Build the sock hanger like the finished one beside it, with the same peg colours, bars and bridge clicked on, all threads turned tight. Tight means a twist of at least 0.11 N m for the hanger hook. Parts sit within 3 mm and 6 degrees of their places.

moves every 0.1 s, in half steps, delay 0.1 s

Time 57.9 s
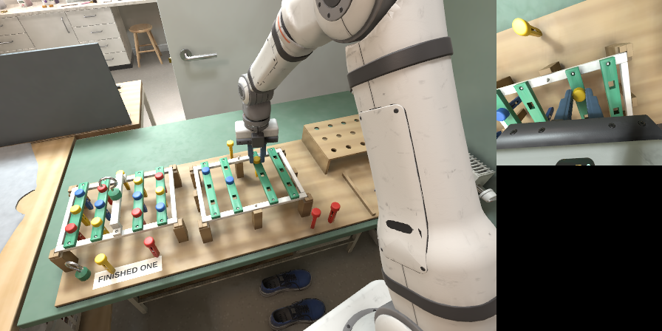C545 R501633389500600501600500507021e529513324

hold
hold
hold
hold
R500496500
R500484500
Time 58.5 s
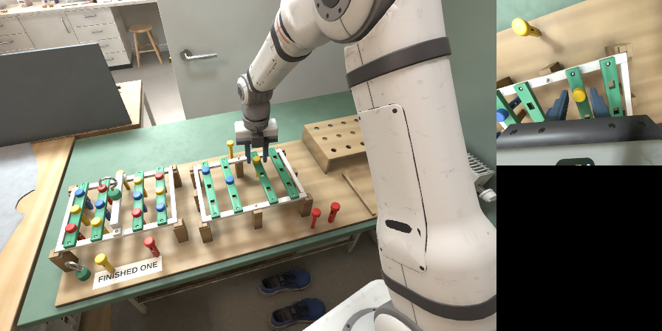C545 R501633389500600500600500507036e529513324

R496466504
R483436519
R467420541500502502500
R442442573500504502500
R423486594500504500500
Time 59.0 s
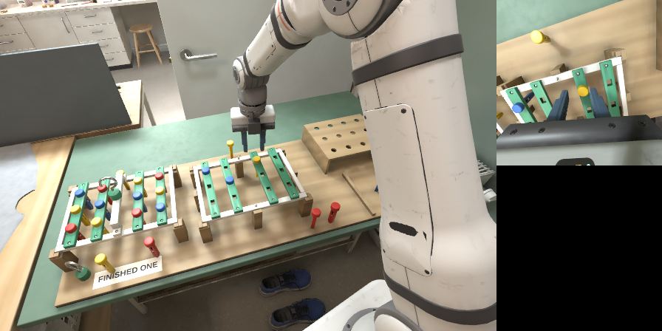C545 R497619395500600501600500506036e528513323

R418542601498504500500
R429572588500504500500
R452568558
R474546532
R491522513
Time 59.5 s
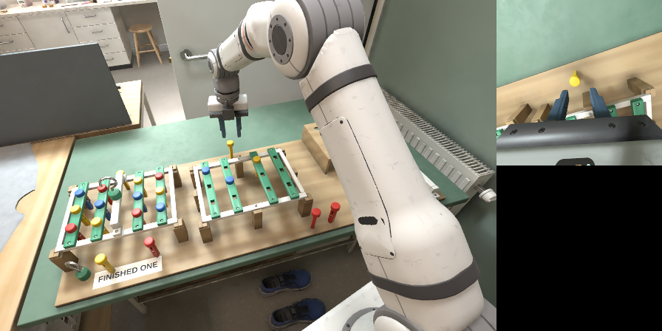C545 R480630415500600500600500504036e518532339

hold
hold
hold
R500504500
R500512500
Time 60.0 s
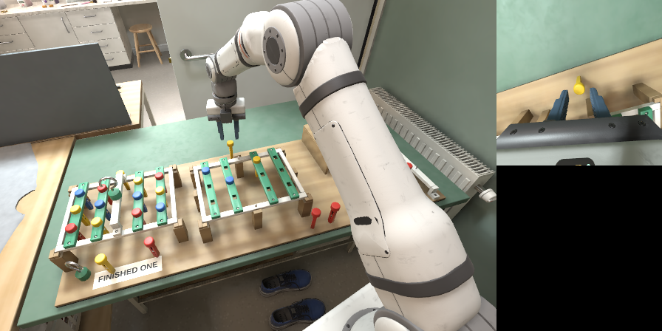C545 R480632416500600501600500504036e518533340

R500524498
R500530498
R500528498
R500518500500500500480
R500508500
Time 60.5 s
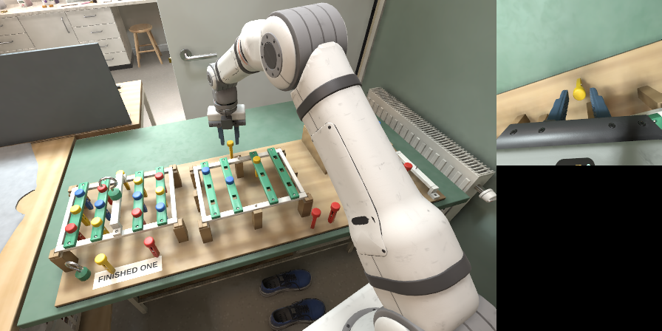C545 R480638415500600501600500504036e517535341

hold
hold
hold
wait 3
R502490498
R504474498
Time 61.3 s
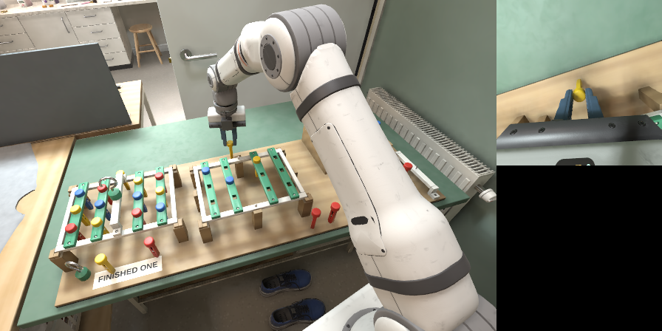C545 R480638416500600501600500504021e517535341

R513444489
R526418476
R548398454
R571398434498502500500
R592416416
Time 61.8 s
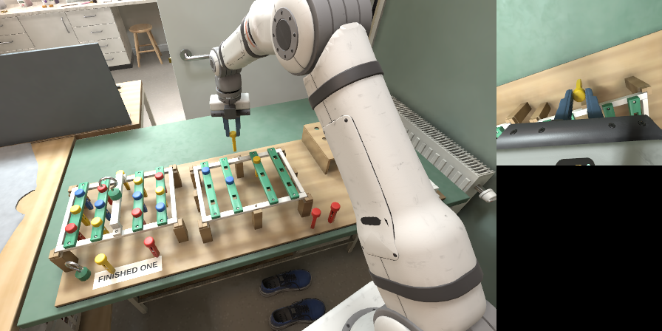C545 R487620409499600501600501503021e525520330

R601440406500502500500
R605468403500502500500
R601488406
R586508421498502500500
R567518438
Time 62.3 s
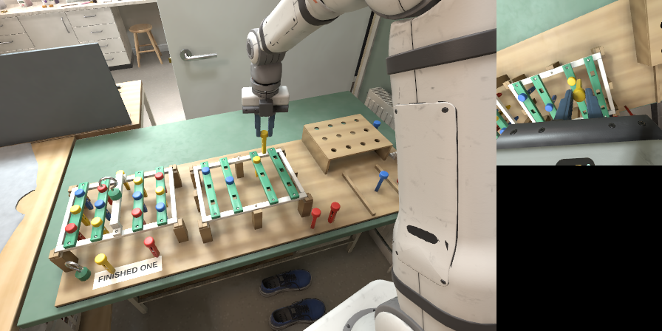C545 R511610386499600501600501502021e539502309

R543522460
R522518480
R507512493
hold
hold
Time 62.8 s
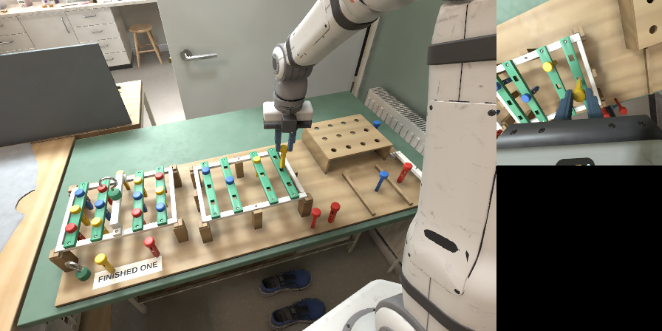C545 R519614379499600501600501501021e542501307

hold
R500502500
R500506500500502500500
R500510500
R500512500
R500512500
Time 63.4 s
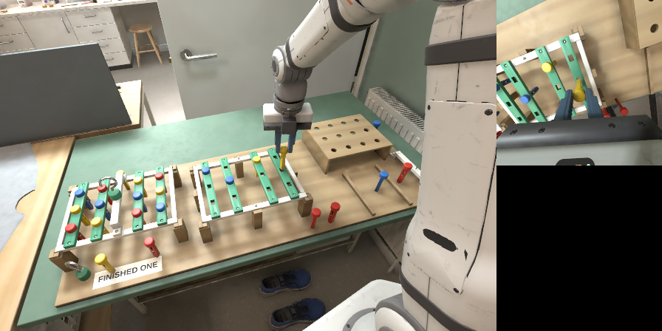C545 R519615379499600501600501500021e541501308

R500512500
R500510500
R500510500
R500512500
R500512500
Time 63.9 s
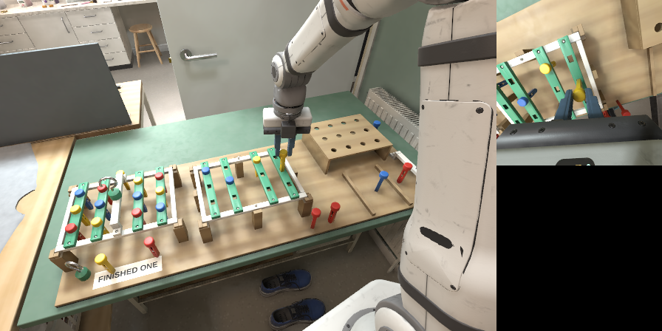C545 R519618380499600501600501500021e541502309

hold
hold
hold
R502522500
R502544500
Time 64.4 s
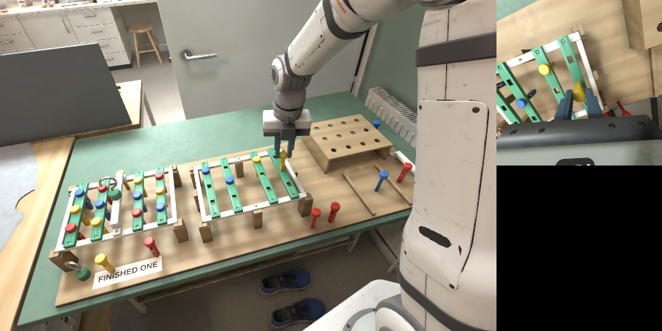C545 R519620380499600501600501500021e541503310

R500562500
R500564500
R502554500
R502538500
R500520500
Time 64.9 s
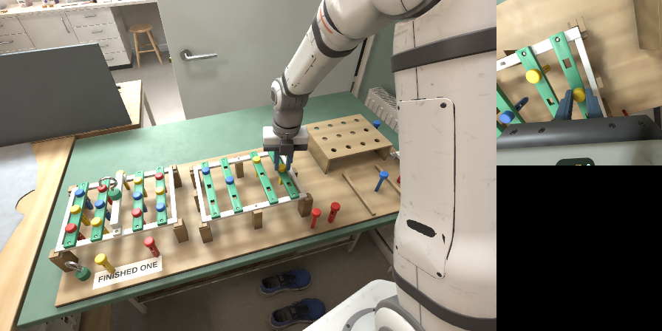C545 R519633380499600501600501500021e538507317

hold
hold
R500506500
R500500500500500500515
hold
hold
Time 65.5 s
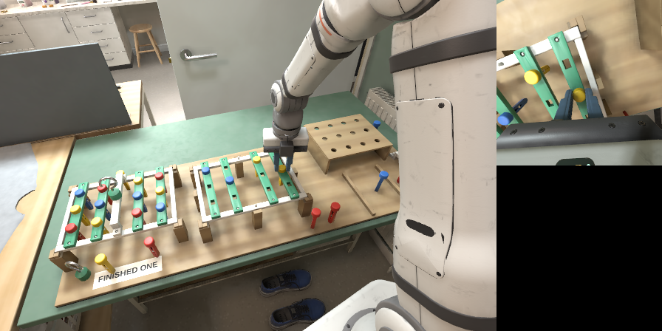C545 R519633380499600501600501500027e538507317

hold
R500496500
R500488498
R502476496
R509456485500498500500
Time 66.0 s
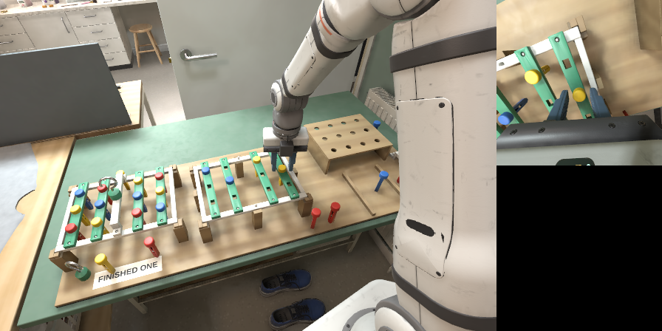C545 R519631380499600501600501500036e539506316

R518442470498494498500
R531452439494486498500
R545474412492480499500
R556496393490476499500
R559510387490476499500
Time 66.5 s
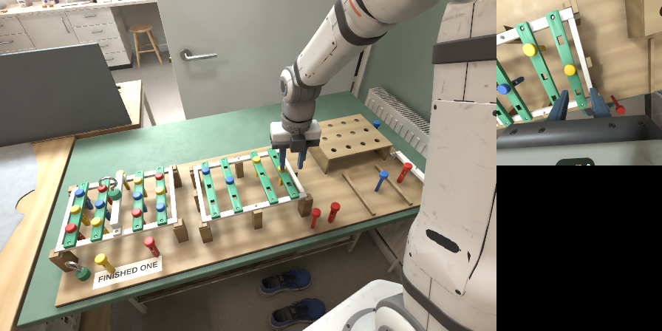C545 R526622366500600497599501511036e545498300

R554534397490478497500
R544550418492482497500
R526546450494488498500
R514530475
R505514490
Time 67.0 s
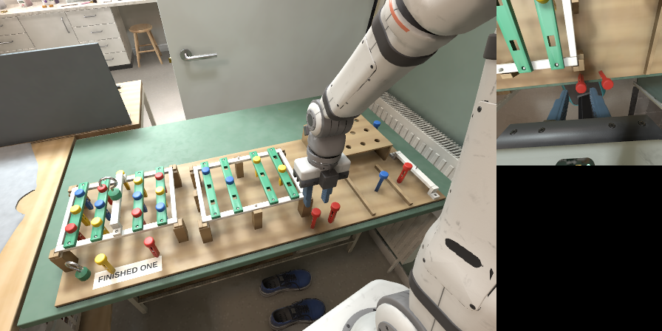C545 R537630346502600491597501526036e547497297

hold
hold
hold
R500504502
R500512502
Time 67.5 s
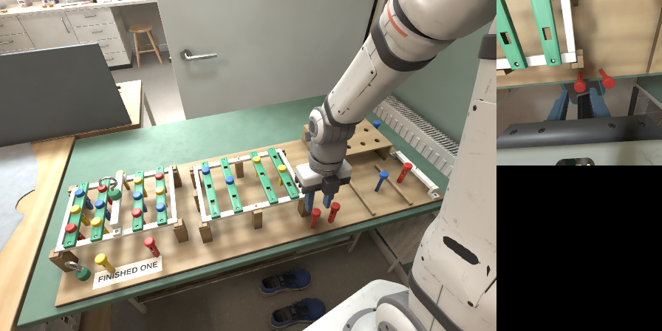C545 R537632345502600491597501526036e547497298

R502524502
R502532502498500498500
R502528502
R500518502500500500480
hold
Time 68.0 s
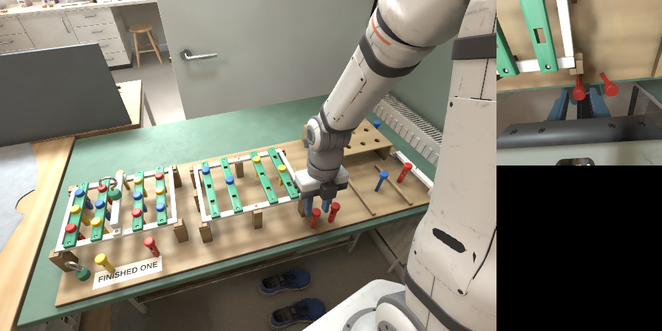C545 R538638346503599490597500526036e546500304

R500502498
hold
hold
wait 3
R500488500
R500468500
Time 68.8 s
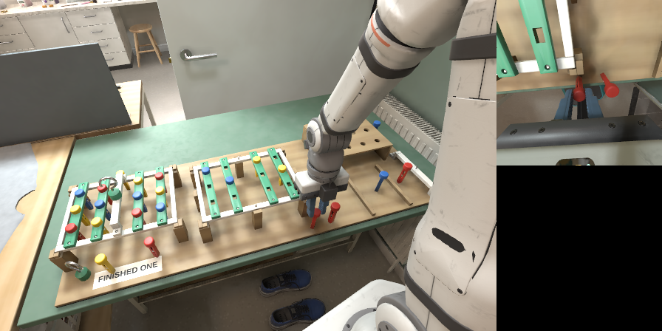C545 R538638345502600490597500526021e546499304

R494434504500498500500
R485406509500494500500
R458392527500486500500
R431396544500478500500
R401424564500468500500
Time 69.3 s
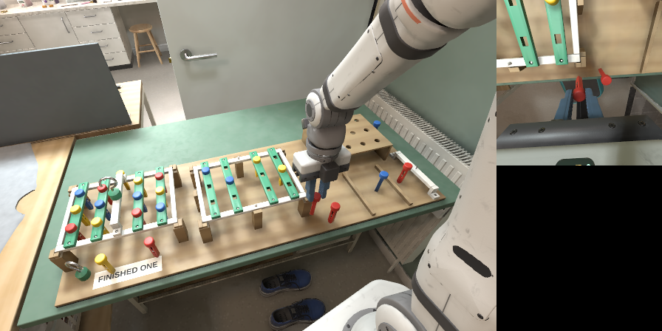C545 R532618349503600491595500532021e547495289

R382456576500462500500
R370484583500460500500
R367498587500458500500
R366504585500458500500
R370510583500458502500
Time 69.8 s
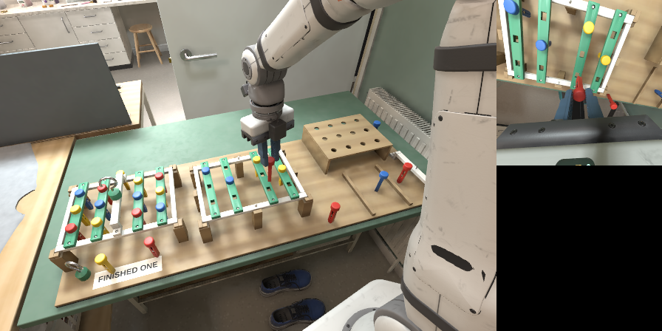C545 R502609368507599492579499561021e533502305

R385518571502464502500
R408522559502472502500
R441520539502482502500
R468514521500490502500
R489506507
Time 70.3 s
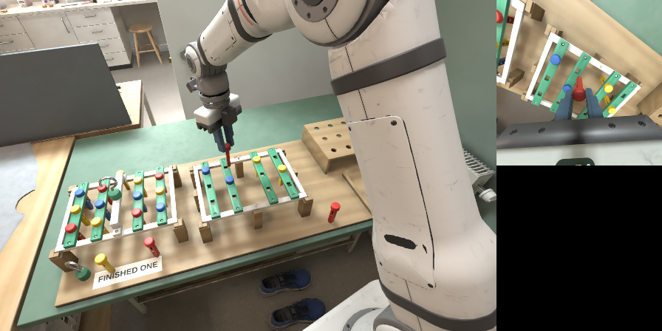C545 R479613382508600495562499578021e520512317

R496500502500498500500
hold
R500502500
hold
hold
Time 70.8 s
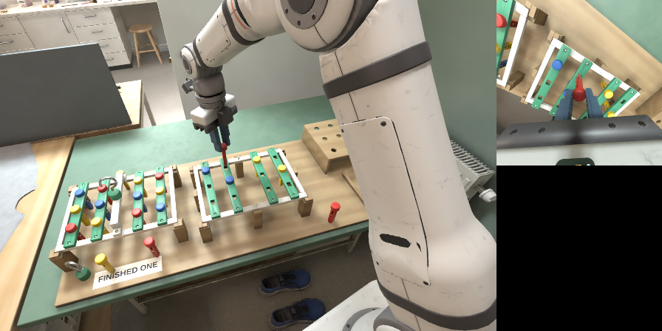C545 R478614383508600495561499579021e520512317

hold
R502504500500504500500
R502508500500508500500
R502510500
R500510500
R500512500
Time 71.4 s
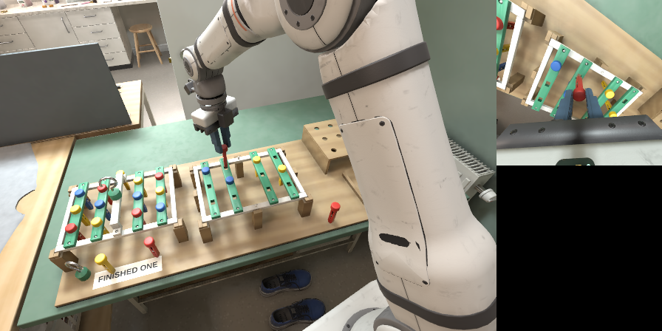C545 R479615383508600494564499577021e520513318

R500512500
R500512500
R500510500
R500512500
hold
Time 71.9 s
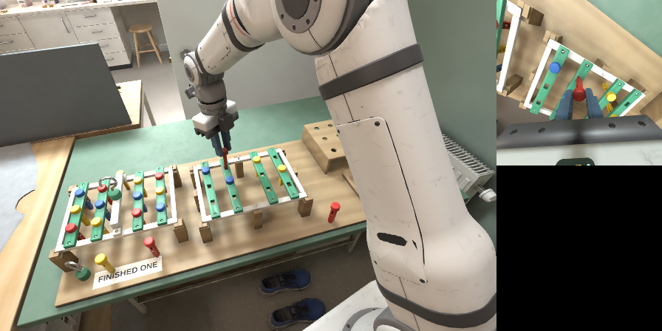C545 R479618383508600494564500577021e519514319

hold
hold
R502522500
R502544500
R500562500
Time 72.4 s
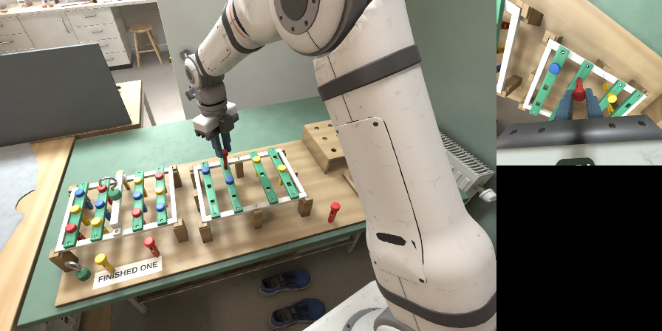C545 R479621383507600494564500577021e518515321

R500564500
R500554500500500498500
R502540500
R502522500
hold
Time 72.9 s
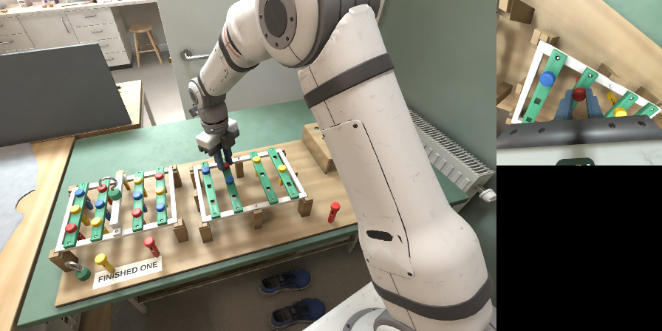C545 R478632383508599494564499577021e515519324

hold
R502506500
R502502500500500500515
R502500500
hold
hold
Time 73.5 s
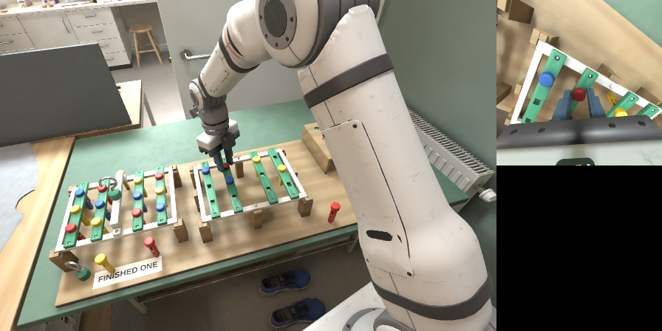C545 R479632383508600494564499577035e516519324

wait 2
R500498500
R500488500
R498474498
R495466492500502500500
R489464485500504500500
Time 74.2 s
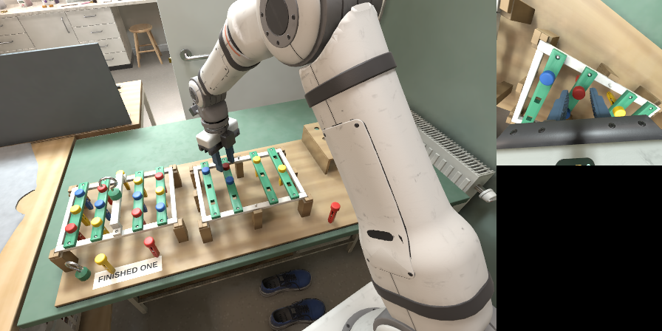C545 R479629383508599494564499577036e516517322

R471476462500512502500
R449490434502520504500
R426500404504530504500
R413500387504536504500
R408502379504538504500
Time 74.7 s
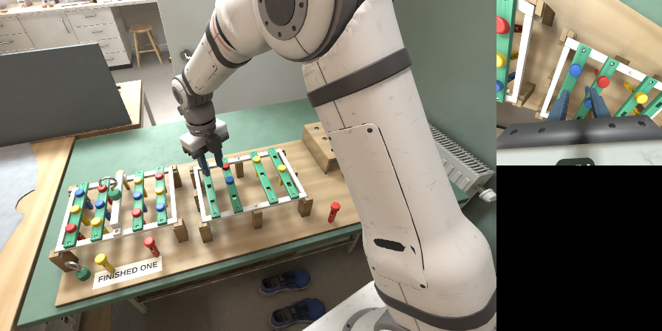C545 R467625368505600495576499565036e513512312

R406506377504538506500
R406514377504540506500
R408520381504538504500
R419524394504534504500
R435524415504528502500
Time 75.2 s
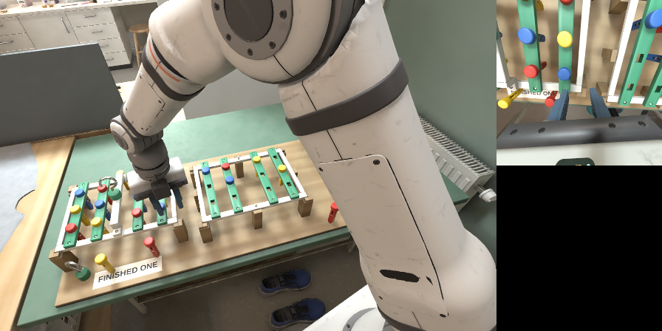C545 R443628337501600499593500537036e503511298

R459518445502518502500
R478510472500510502500
R491504491
hold
hold
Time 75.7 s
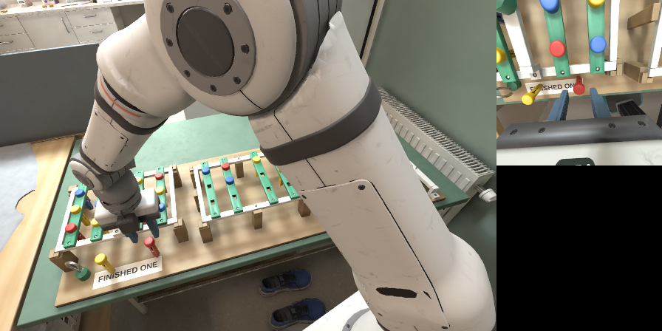C545 R436632327500600500597500526036e499513295

hold
R502500500500494500500
R500500500500484500500
R500500500500462500500
R500504500500442500500
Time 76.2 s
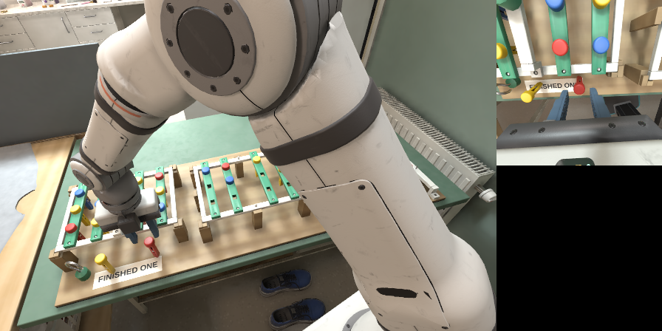C545 R436632327499600500593501537036e499513295

R502518498500430500500
R500530498500430500500
R500532500500448500500
R500524500500470500480
R502512500
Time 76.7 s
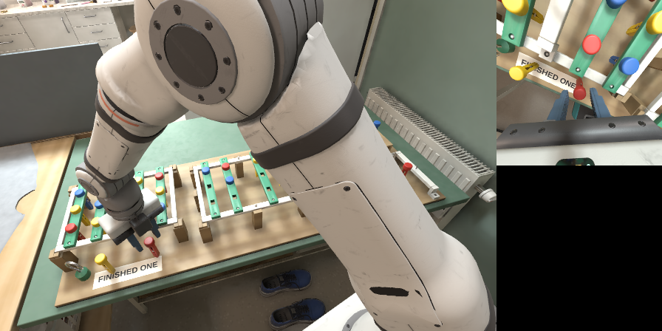C545 R436638327500600500565500576036e496515296

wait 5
R500500500
hold
hold
R500488500
R500470500
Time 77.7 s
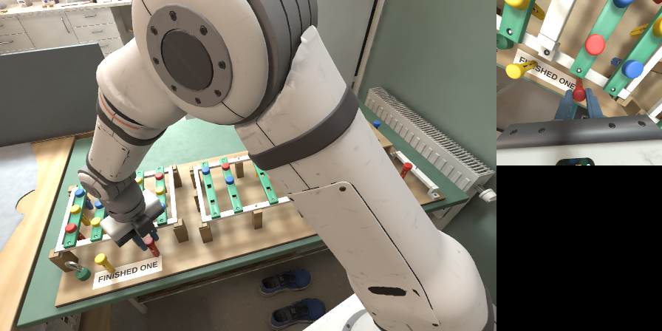C545 R436638327500600500564500577021e496515296

R504438502500504500500
R511412507500510500500
R530396522500528500500
R553402536500548500500
R578430552500572500500
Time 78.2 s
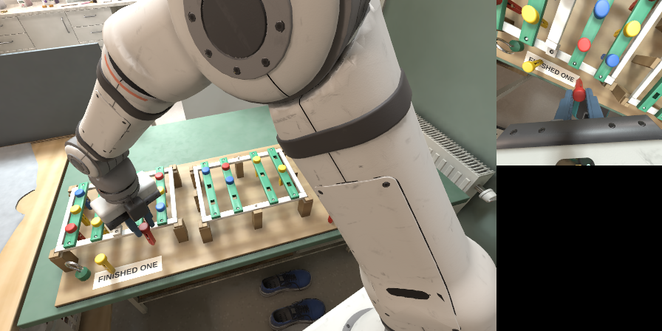C545 R439619330499600500573501568021e509506293

R595462565500590500500
R604486570498598498500
R602496570498596498500
R589504561500584498500
R570506549502568500500
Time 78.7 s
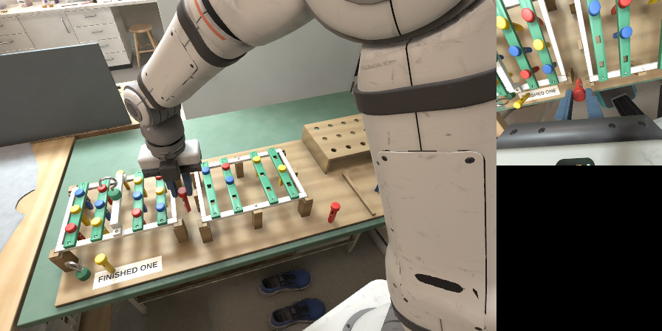C545 R463612346499600499600501497021e523501296

R545510531502544500500
R523510516500524500500
R509508507
hold
hold
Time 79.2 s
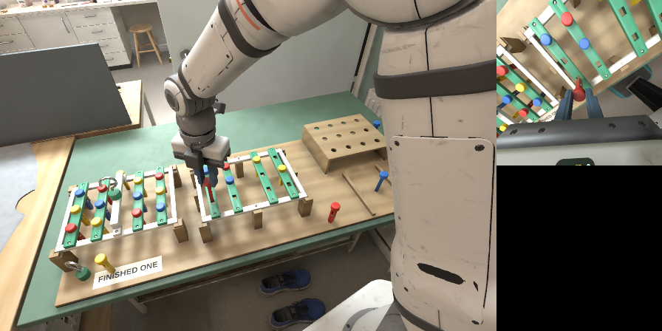C545 R472614352499600500595501469021e525501297

hold
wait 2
R500504498
R500508498502498498500
R500510500
R500510500
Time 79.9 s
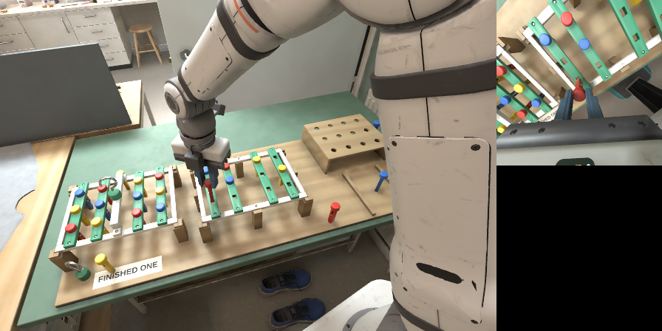C545 R472615352500600500596500470021e524501298

R500512500
R500512500
R500512500
R500512500
R500512500
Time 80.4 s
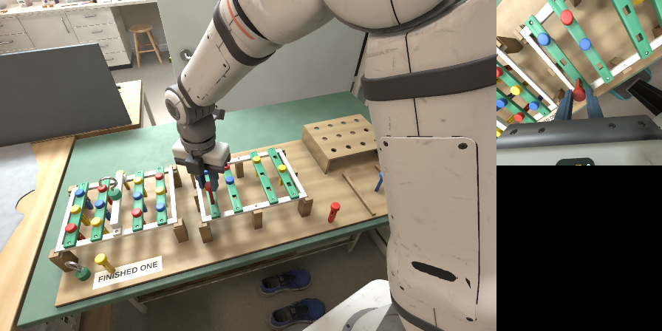C545 R472618352499600501596501470021e523502299

hold
hold
hold
R500524498
R500546498
R500564500
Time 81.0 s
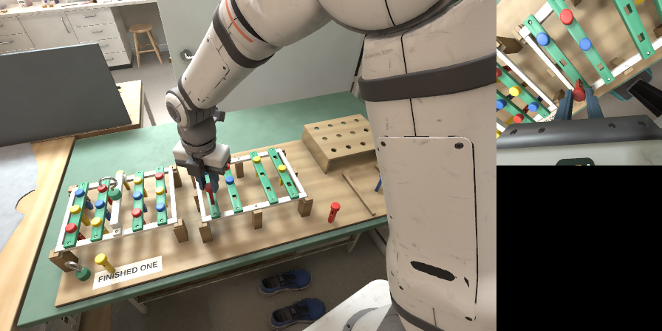C545 R472621352499600501596501470021e521504301

R500566500
R502556500
R500540500
R500522498
hold
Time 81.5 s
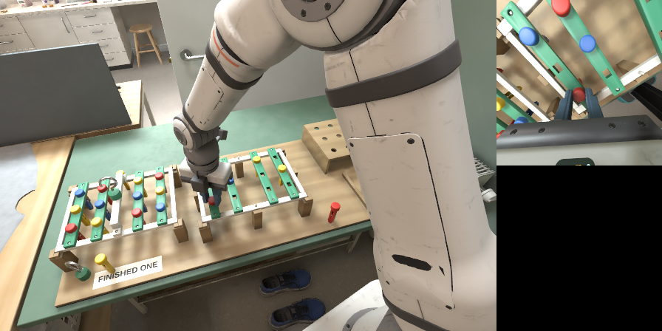C545 R472633352500600501596501470021e517507305

hold
R500506498
R500502498498500500515
R500500498
hold
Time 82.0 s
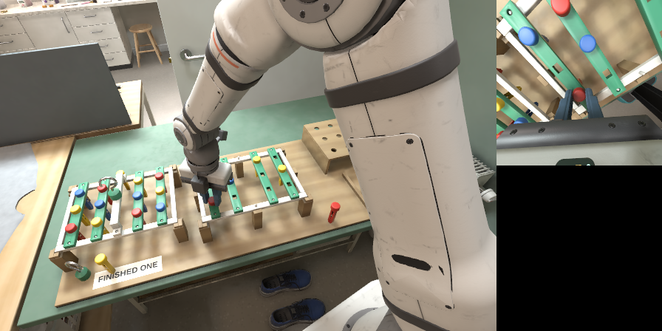C545 R472633352500600500596501470022e517507305

hold
hold
hold
R500498500
R500488500
R500474500
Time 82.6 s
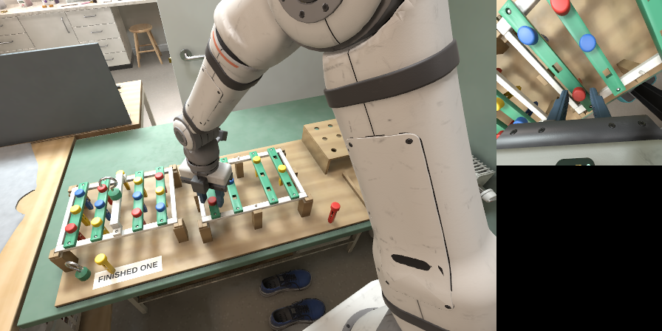C545 R472632352500600500596500470036e517507305

R494464496500496500500
R483462491500488500500
R458476475500472500500
R431490459500454500500
R397498442500434500500
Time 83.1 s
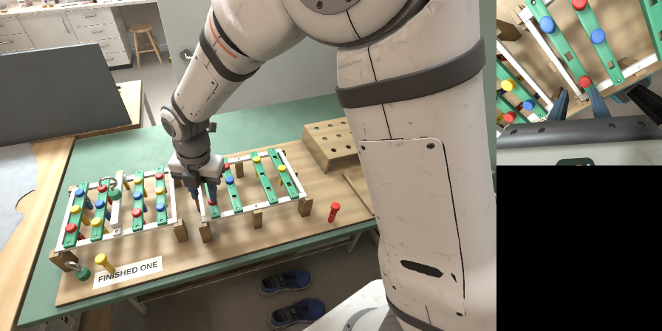C545 R464625347499600500599501488036e516505301

R378500430500420500500
R368504424500412500500
R365508422500410502500
R365514422500412502500
R370520424500414500500
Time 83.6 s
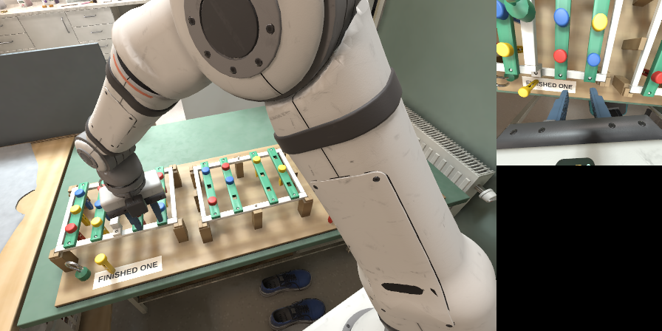C545 R431627329500600501581500558036e499513295

R384524435500424500500
R405524447498438500500
R441518467498460502500
R468510482498478502500
R490504495500492502500
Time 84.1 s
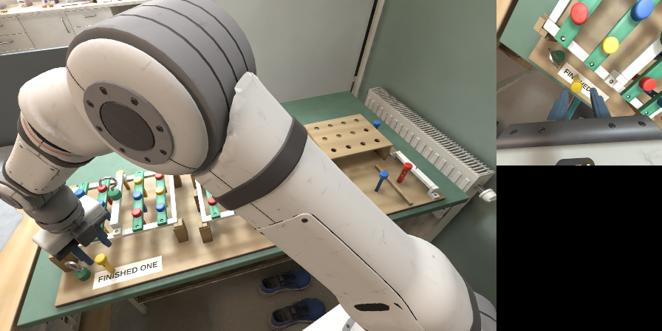C545 R411631317500600500546500589036e485522291

hold
R500500500
hold
hold
R500506500
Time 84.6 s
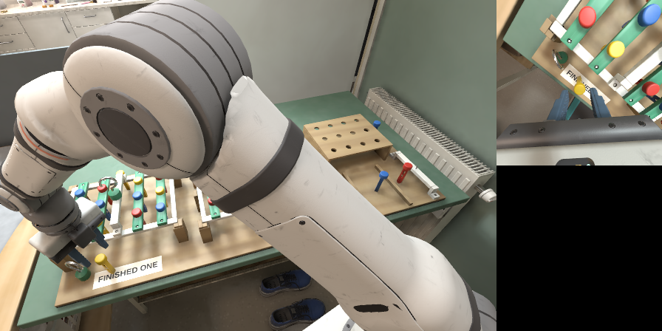C545 R411631317499600500546500589036e485523291

R500512500
R502524500
R502530500
R502528500
R500516500500500500480
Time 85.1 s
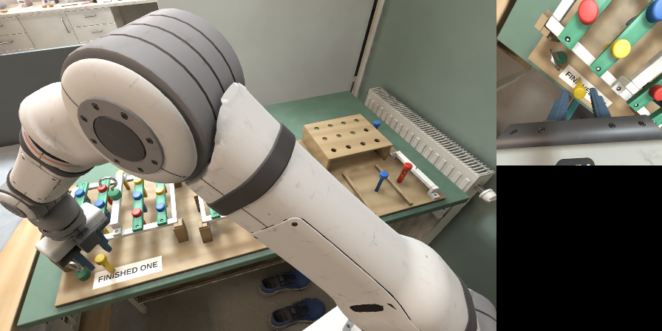C545 R411637317499600500546500589036e483525292

R500508500
R500502500
hold
hold
hold
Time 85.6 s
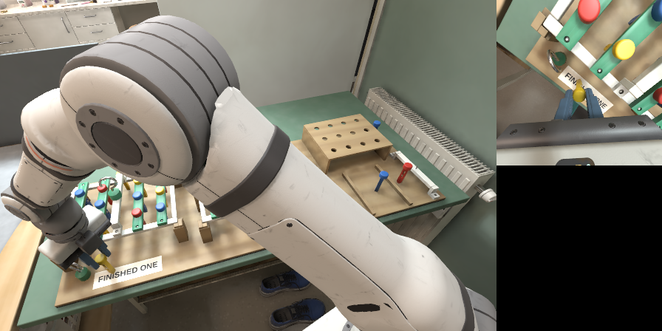C545 R411638317500600500546500589021e483525292

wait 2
R506486504500502500500
R517468509500506500500
R544434523500518500500
R573406536500530500500
R605388554500542500500
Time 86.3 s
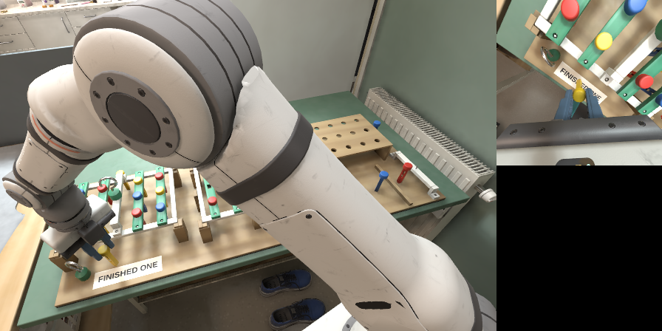C545 R419627321499600500555500583021e492517292

R623390562500552500500
R634414570500556500500
R636442569500558498500
R638472571498558498500
R636492571500558498500
